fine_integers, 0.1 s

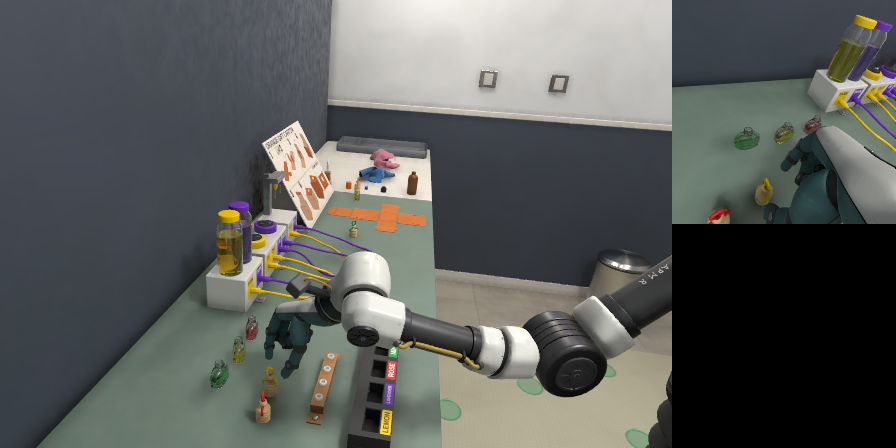R 676 -321 60, 32 19 -93, 49 -87 -1, 25, tips 15 19 124, 15 75 125, 7 43 74, -10 40 66, -22 39 60. Base. Camera 672 343 573, -11 -92 -37, -99 10 5
67558,-32113,5959,-28928,-7524,-5558,2489,1509,1916,12398,1496,7474,12538,669,4336,7401,-1020,4011,6595,-2172,3933,5958,0,0,0

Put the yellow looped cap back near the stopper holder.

68378,-31783,4235,-29110,-7566,-4994,2512,1521,1894,12399,1469,7515,12491,669,4337,7412,-1023,3994,6673,-2151,3942,5960,-19,3,3
